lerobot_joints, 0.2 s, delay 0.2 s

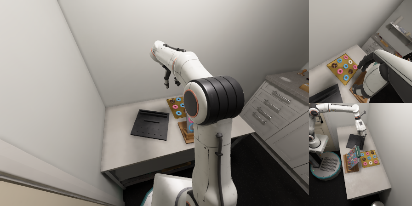R joints -22 24 77 -63 86 61, 705 128 374, 1 1 -100, 58 -81 0, 63, tips 21 24 176, 34 108 178, 9 108 178, -14 57 94, -31 56 84. Torso joints 578. Base. Head 8 45. Camera 23 168 848, 71 9 -70, 13 -99 0
{"j1.pos": -21.9, "j2.pos": 23.8, "j3.pos": 77.1, "j4.pos": -62.5, "j5.pos": 86.1, "j6.pos": 61.0, "grip.pos": 46, "thumb_x.pos": 21.2, "thumb_y.pos": 23.8, "thumb_z.pos": 176.4, "index_x.pos": 33.9, "index_y.pos": 108.4, "index_z.pos": 178.2, "middle_x.pos": 9.4, "middle_y.pos": 108.4, "middle_z.pos": 177.7, "ring_x.pos": -13.7, "ring_y.pos": 56.9, "ring_z.pos": 93.7, "little_x.pos": -30.6, "little_y.pos": 55.8, "little_z.pos": 84.2, "t1.pos": 578.3, "forward.pos": 0.0, "left.pos": 0.0, "turn_left.pos": 0.0, "pan.pos": 7.7, "tilt.pos": 44.5}

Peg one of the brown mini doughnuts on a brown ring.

{"j1.pos": -20.7, "j2.pos": 26.5, "j3.pos": 76.2, "j4.pos": -60.5, "j5.pos": 81.8, "j6.pos": 59.1, "grip.pos": 46, "thumb_x.pos": 21.3, "thumb_y.pos": 23.6, "thumb_z.pos": 176.4, "index_x.pos": 33.9, "index_y.pos": 108.1, "index_z.pos": 178.0, "middle_x.pos": 9.3, "middle_y.pos": 108.1, "middle_z.pos": 177.8, "ring_x.pos": -13.8, "ring_y.pos": 56.8, "ring_z.pos": 93.7, "little_x.pos": -30.2, "little_y.pos": 55.6, "little_z.pos": 84.0, "t1.pos": 578.3, "forward.pos": 0.2, "left.pos": 0.2, "turn_left.pos": 0.0, "pan.pos": 7.7, "tilt.pos": 44.5}
